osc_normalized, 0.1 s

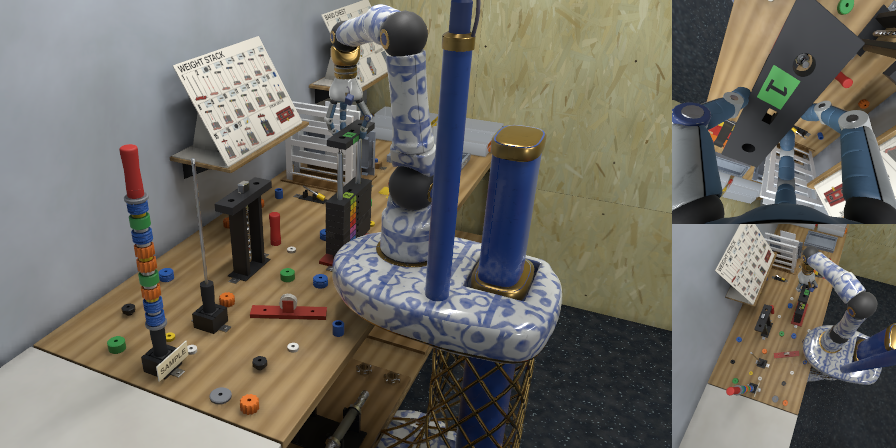R 329 -205 371, -1 -1 -100, 100 3 -1, 50, tips 0 -46 147, 17 18 144, -22 18 144. Base. Camera -384 1286 955, 40 -79 -46, -90 -45 0

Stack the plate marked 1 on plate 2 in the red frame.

[0.009, 0.000, -0.010, 0.000, 0.000, 0.000, 0.50, 0.000, 0.000, 0.000, 0.000, 0.000, 0.000, 0.000, 0.000, 0.000, 0.000, 0.000, 0.000]
